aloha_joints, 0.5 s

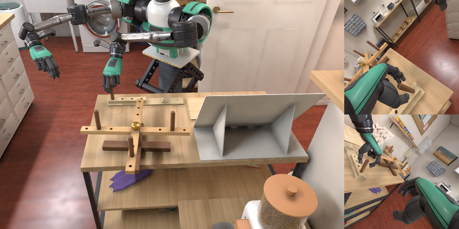R joints 91 38 -78 57 134 -69 -71, 632 -140 154, 6 33 -94, 17 93 34, 44, tips 15 17 125, 24 77 125, 6 77 125, -10 40 66, -21 39 59. L joints 112 27 -108 115 63 -89 115, 475 46 88, 0 0 -100, -91 -42 0, 32, tips 15 -23 125, 23 -70 126, 6 -70 125, -10 -40 66, -21 -39 60. Torso joints 232. Base. Camera 1159 911 757, -64 -48 -61, -62 79 3
[1.961, 0.471, -1.887, 2.007, 1.093, -1.553, 2.003, 0.33, 0.015, -0.023, 0.125, 0.023, -0.070, 0.126, 0.006, -0.070, 0.125, -0.010, -0.040, 0.066, -0.021, -0.039, 0.060, 1.594, 0.661, -1.368, 0.987, 2.337, -1.202, -1.235, 0.46, 0.015, 0.017, 0.125, 0.024, 0.077, 0.125, 0.006, 0.077, 0.125, -0.010, 0.040, 0.066, -0.021, 0.039, 0.059, 0.232, 0.000, 0.000, 0.000]

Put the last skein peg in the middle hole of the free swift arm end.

[1.936, 0.455, -1.939, 2.001, 1.046, -1.514, 2.038, 0.33, 0.015, -0.023, 0.125, 0.023, -0.070, 0.126, 0.006, -0.071, 0.125, -0.010, -0.041, 0.066, -0.021, -0.039, 0.060, 1.597, 0.663, -1.367, 0.989, 2.337, -1.203, -1.232, 0.46, 0.015, 0.017, 0.125, 0.024, 0.077, 0.125, 0.006, 0.077, 0.125, -0.010, 0.040, 0.066, -0.021, 0.039, 0.059, 0.231, 0.000, 0.000, 0.000]
